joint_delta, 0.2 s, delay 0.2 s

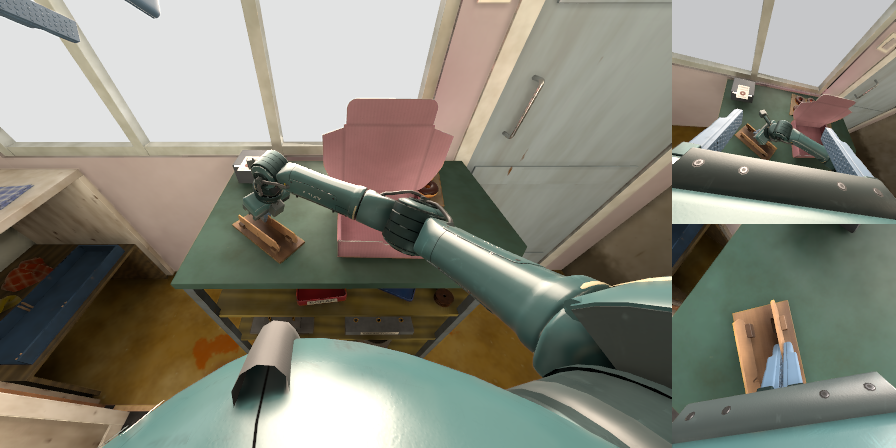R joints 65 -1 -65 59 -131 73 16, 603 72 34, 34 25 -91, 60 -80 1, 2. L joints 98 47 -44 115 -97 88 48, 455 140 463, 71 -45 -53, -43 -88 18, 110. Torso joints 386. Base. Head -13 46. Camera 108 -18 475, 68 -16 -72, -23 -97 0

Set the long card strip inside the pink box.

R539505516526523549509499 B500500500
